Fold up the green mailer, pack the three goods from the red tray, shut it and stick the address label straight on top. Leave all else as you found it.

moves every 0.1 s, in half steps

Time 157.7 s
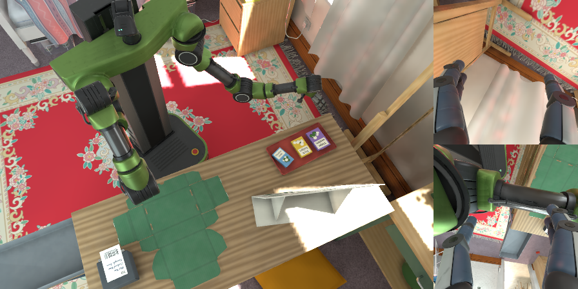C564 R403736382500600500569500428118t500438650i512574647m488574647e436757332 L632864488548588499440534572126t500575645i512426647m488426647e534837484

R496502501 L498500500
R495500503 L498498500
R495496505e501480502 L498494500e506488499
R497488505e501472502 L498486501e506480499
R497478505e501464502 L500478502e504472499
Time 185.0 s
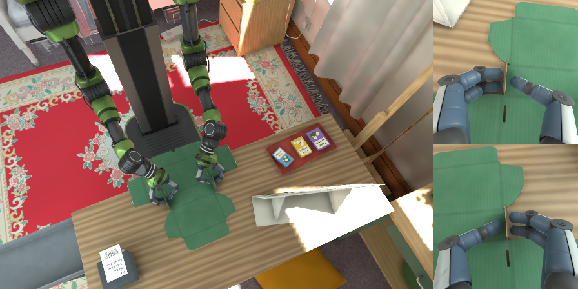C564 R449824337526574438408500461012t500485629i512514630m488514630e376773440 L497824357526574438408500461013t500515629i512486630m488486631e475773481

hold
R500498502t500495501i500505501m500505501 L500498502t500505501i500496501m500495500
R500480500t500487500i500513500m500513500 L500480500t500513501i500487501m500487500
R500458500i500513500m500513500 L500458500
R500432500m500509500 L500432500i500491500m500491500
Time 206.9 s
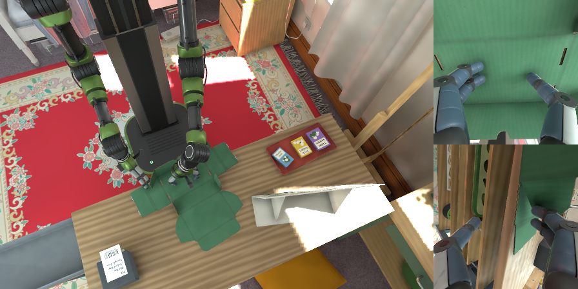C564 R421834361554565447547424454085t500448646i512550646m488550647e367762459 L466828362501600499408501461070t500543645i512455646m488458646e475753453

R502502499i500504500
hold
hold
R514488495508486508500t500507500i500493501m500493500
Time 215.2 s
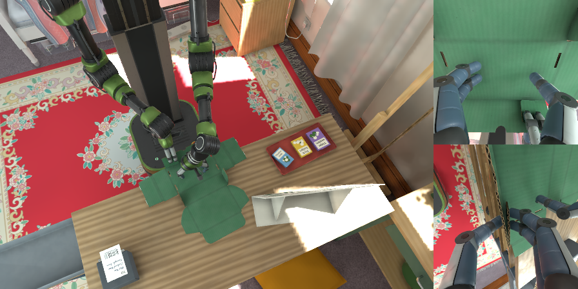C564 R451822385518589458536455418005t500490644i512512646m488511646e383762452 L475825370500600500408500460081t500549646i512452647m488452647e483754461

hold
hold
hold
Rt500506498i500495499m500493497
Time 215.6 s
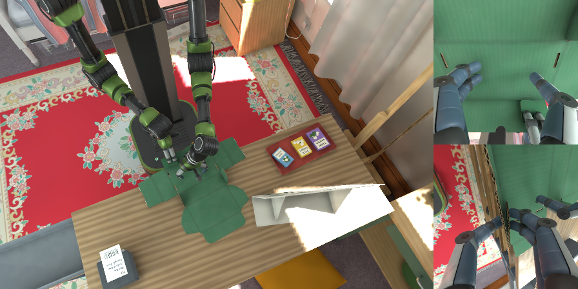C564 R451822384518589458536455418005t500490644i512512646m488511646e383762452 L474825369500600500408500460081t500549646i512452647m488452647e483754461

R498502501500502500500
R495502503500506500500 L497502497
R493502502500510500500 L497502495
R493502504500512500500 L498502493500502500500
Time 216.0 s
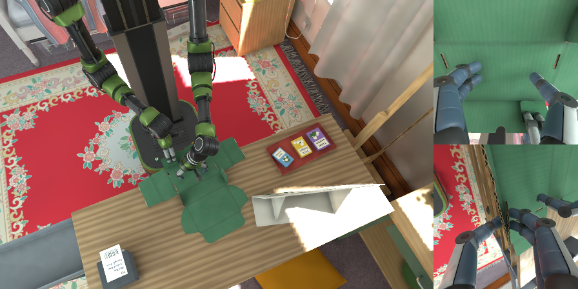C564 R450822385516589458533455417005t500489644i512512647m488511646e383762452 L474825369500600500408500460081t500549646i512452647m488452647e483754460

R495502505500514500500 L499502494
R494502507500512500500 L499502494
R495502505500510500500 L499502496
R495502503500508500500t500507497i500496499 L497502495
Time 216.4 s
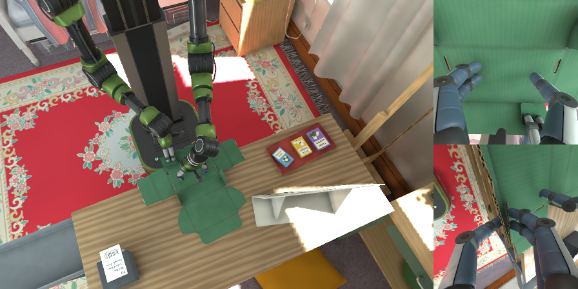C564 R450822385513589457527455415005t500489644i512511647m488511646e382762453 L475825368500600500408500461081t500549646i512452647m488452647e483753459

Rt500508496i500495498m500492496 L497506495498502500500
Rt500509496i500494498m500491496 L497514495
Rt500510495m500490495 L499522498
Rt500507497i500495498m500492496 L498528500500500500500
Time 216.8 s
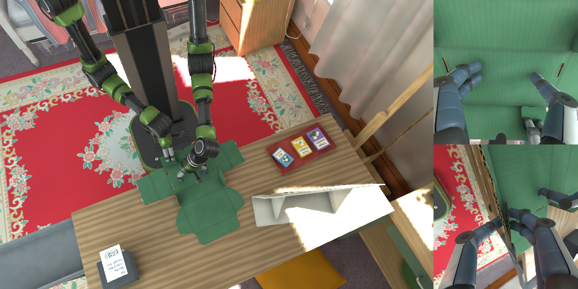C564 R450822385512589457526455415004t500490643i512511647m488511646e382762453 L475827367500600500408500462081t500549646i512452647m488452647e483752458

Rt500506498i500496499m500493497 L498528500
L498520501
Rm500492497 Li500501500m500501500
Rt500507497i500494498m500491496
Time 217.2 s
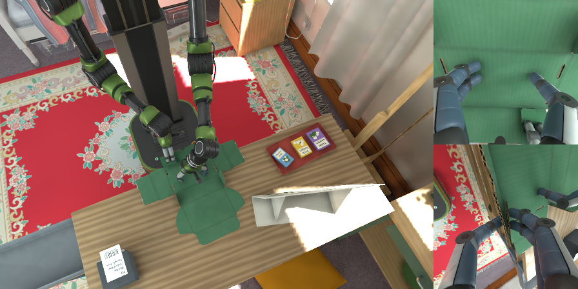C564 R449822386512589457526455415005t500490644i512512647m488511646e382762453 L474828367500600500408500461081t500549646i512451646m488451646e483752457

Rt500508497
Rt500506498i500496499m500492497 Lt500500499i500502500m500502500
Ri500496498
Rt500506497 Lm500502501
hold
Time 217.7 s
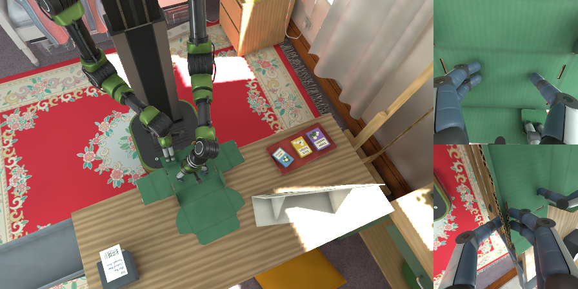C564 R449822386512589457526455415005t500490644i512512647m488511646e383762453 L475828367501600500408501461082t500549645i512451646m488451646e483752457

R496502499 Lt500500501i500503501m500503501
hold
Lm500503501
Rt500507497 Lt500500501i500503501
Rt500508497i500494498m500491496 Lm500503502
Rt500509496i500493498m500490496
Ri500494498 Li500503501
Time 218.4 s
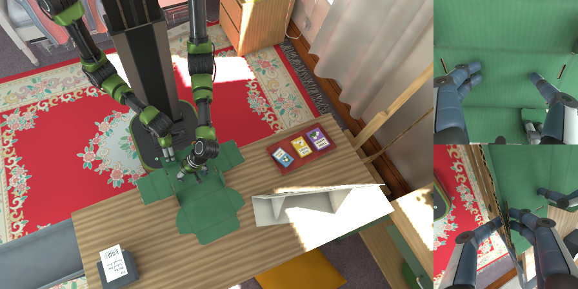C564 R449822386513589457526455415004t500490644i512511647m488511646e382762453 L475828367501600500408501461081t500549646i512452647m488451647e483752457

R499500498t500504498i500497499m500496498 Li500503501m500503501
R499500494t500499500i500501500m500501500
R500498492t500498500i500502500m500502500
R500500492t500497500i500503500m500503500 Lt500499501
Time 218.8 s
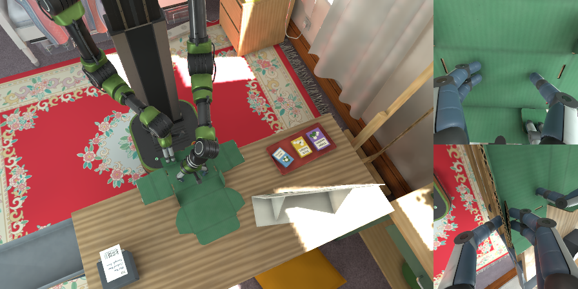C564 R449822385512589457526455415008t500488644i512513647m488513646e383762452 L475828367501600500408501461081t500549646i512452647m488451647e483752456

R497500487500488498500t500496500i500504500m500504500
R493502480500474498500t500489500i500511499m500510500 Lm500504501
R483502469500454498500t500478501i500520499m500518501 Li500504500
R472504461500440498500t500468500i500526499m500524501 Lt500499500
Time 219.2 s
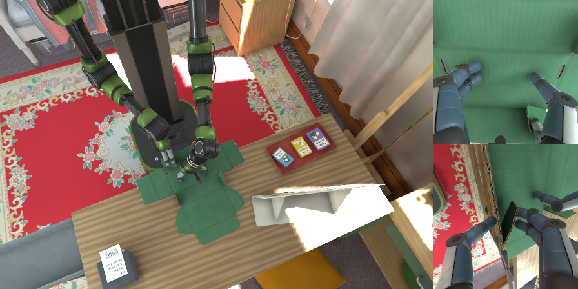C564 R448822381520589460540455420038t500471645i512528646m488525647e383762452 L475828367500600500408500461081t500549646i512452647m488451647e483752457

R459504455497438497500t500477500i500520500m500521500 Lm500504500
R451506455491444494500t500489500
R443510464484452488500t500499501
R436514474479460483500i500501500 Lt500499500
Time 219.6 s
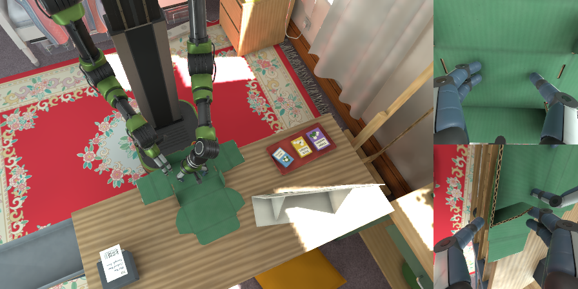C564 R441822375537586465561449439070t500455645i512543646m488542646e381762453 L475828367500600500408500461081t500549646i512452646m488451646e483752457

R431522490473482475500m500501500
R429528504468506470500 Lm500505501
R444524511473518475500 Lt500499500
hold
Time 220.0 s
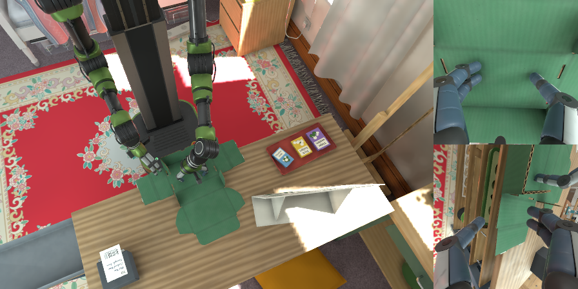C564 R431826374549573452552432449070t500456646i512543646m488543646e373762466 L475828367501600500408501461081t500549645i512452646m488451646e483752457

hold
R496504499499502498500
hold
hold
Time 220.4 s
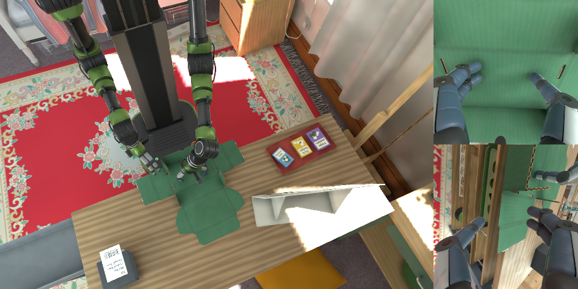C564 R430826375549571450550430449070t500456646i512543646m488543646e371762469 L475828367501600500408501461081t500549645i512452646m488452647e483752456

R498504500
Li500503501
hold
Lm500506501
hold
R498504500 Lt500498501
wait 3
R463518518488526491500 Lt500498500m500506500
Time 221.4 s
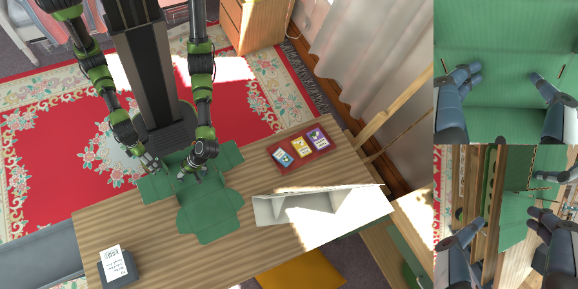C564 R430826375549571450549430449070t500456646i512543646m488543646e371762469 L475828367501600500408501461081t500549646i512452647m488452647e483752457

R430532537475550484500
R407552544470552478500
R410564532472538481500
R432582510480516487500 Li500503500
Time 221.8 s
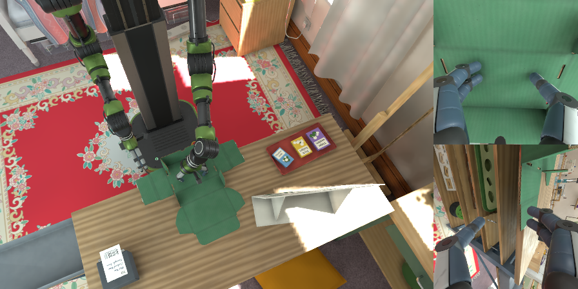C564 R416834380540557428528418450070t500456646i512543646m488543646e366758483 L475828367501600500408501461080t500549645i512452647m488453646e483752457

R455590491488502491500
R484576472493496496500
R506552458497496497500
R519520453501498496500 Lm500504501
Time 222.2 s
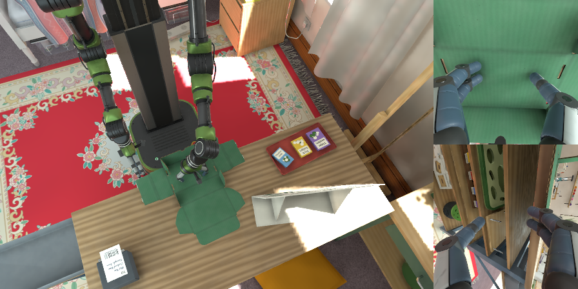C564 R414845375543552426526415454070t500456646i512543646m488543646e370759480 L475828367501600500408500461080t500549645i512452646m488453646e483752456

R523496456504500493500
R518468469510500484500
R515444481516502477500 Li500503501m500504501
R520426494528506468500 Lm500503501
